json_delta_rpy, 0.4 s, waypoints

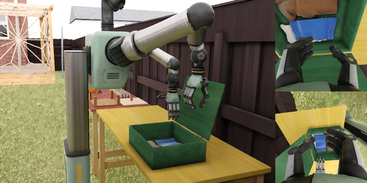R 428 -259 354, -1 0 -100, -100 2 1, 32, tips 0 -26 145, 23 24 146, 0 24 147, -23 24 146. L 468 74 208, 0 0 -100, 16 99 0, 46, tips 0 32 145, 23 -31 147, 0 -31 147, -23 -31 147. Base. Camera -236 -1306 634, 32 93 -18, 94 -33 1

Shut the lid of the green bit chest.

{"right": {"position": {"x": 2.2, "y": 19.7, "z": 29.4}, "rotation": {"roll": -0.3, "pitch": 0.5, "yaw": 0.5}, "grip": 0.20, "thumb": {"thumb_x": 0.0, "thumb_y": 2.7, "thumb_z": 0.1}, "index": {"index_x": 0.0, "index_y": -2.6, "index_z": 0.0}, "middle": {"middle_x": 0.0, "middle_y": -2.0, "middle_z": -0.2}, "ring": {"ring_x": 0.0, "ring_y": -2.6, "ring_z": 0.0}}, "left": {"position": {"x": 8.8, "y": 15.5, "z": 51.8}, "rotation": {"roll": 0.0, "pitch": 0.5, "yaw": -9.9}, "grip": 0.32, "thumb": {"thumb_x": 0.0, "thumb_y": -1.9, "thumb_z": 0.0}, "index": {"index_x": 0.0, "index_y": 0.8, "index_z": 0.9}, "middle": {"middle_x": 0.0, "middle_y": 1.7, "middle_z": -0.1}, "ring": {"ring_x": 0.0, "ring_y": 1.7, "ring_z": -0.1}}, "base": {"forward": 0.1, "left": 0.0, "turn_left": 0.0}}
